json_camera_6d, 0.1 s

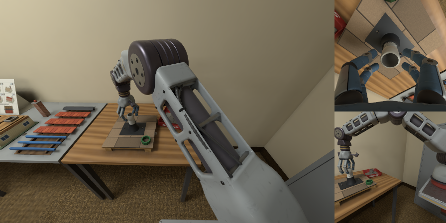R -240 25 714, -2 79 62, -70 43 -57, 56, tips 19 -36 147, 18 36 147, -18 36 147, -18 -36 146. Base. Camera 1406, 0 -80 -60
{"arm": {"position": [-0.240, 0.025, 0.714], "rotation": [0.712, 0.445, -0.544, -0.702, 0.429, -0.568], "gripper": 0.056, "thumb": [0.019, -0.036, 0.147], "index": [0.018, 0.036, 0.147], "middle": [-0.018, 0.036, 0.147], "ring": [-0.018, -0.036, 0.146]}, "base": [0.000, 0.000, 0.000]}

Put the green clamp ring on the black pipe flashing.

{"arm": {"position": [-0.234, -0.001, 0.686], "rotation": [0.712, 0.443, -0.546, -0.702, 0.428, -0.569], "gripper": 0.060, "thumb": [0.019, -0.038, 0.147], "index": [0.018, 0.038, 0.147], "middle": [-0.018, 0.038, 0.147], "ring": [-0.018, -0.038, 0.146]}, "base": [0.000, 0.000, 0.000]}
